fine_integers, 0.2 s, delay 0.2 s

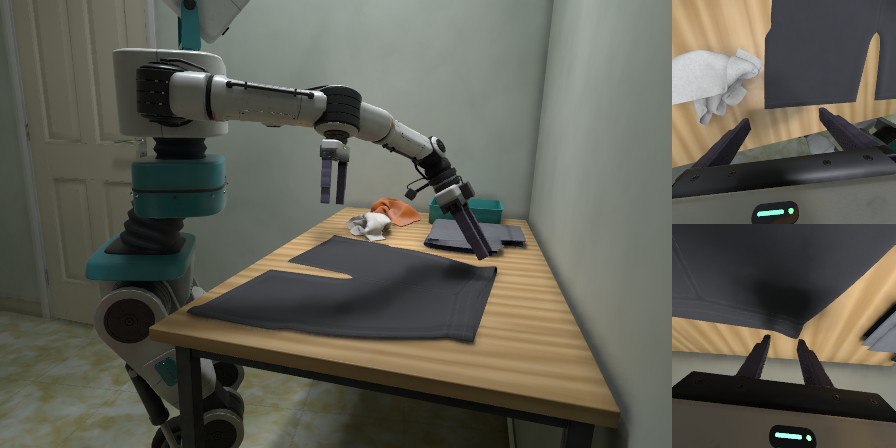R 720 -199 840, 44 -32 -84, 59 81 0, 50. L 434 159 902, -8 -16 -98, -48 -86 18, 128. Base. Camera 191 -1105 1120, 19 96 -22, 98 -19 2
71956,-19935,84003,7976,24600,-2379,4990,43368,15932,90200,28658,-7505,-527,12800,0,0,0

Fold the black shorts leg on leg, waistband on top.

71947,-19920,83999,7970,24599,-2373,4990,44698,14688,90191,29737,-9378,-134,12800,1,-2,0
